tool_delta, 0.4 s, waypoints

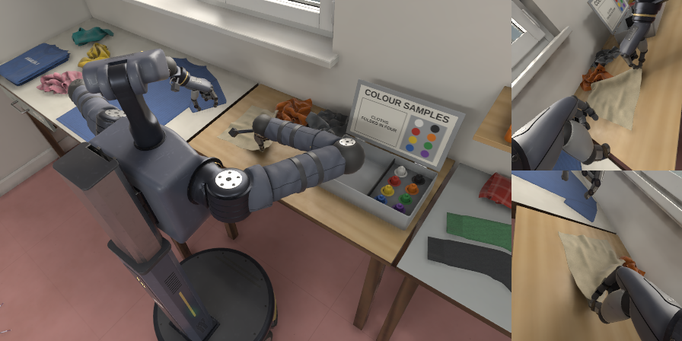R -85 959 968, 0 100 0, -9 0 100, 0, tips 15 41 123, 16 55 124, 7 45 63, -10 43 56, -22 42 51. L -291 866 1125, 0 100 -1, -98 0 -22, 31, tips 15 -15 124, 15 -78 126, 6 -44 74, -10 -40 66, -21 -39 59. Base. Camera 1006, -8 75 66, 99 11 0

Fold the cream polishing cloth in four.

R500500500t503522490i505478489m500499501r500500500l500500500 L517487536500500505485t500489500i500509500m500500501r500499500l500501500 B500500500
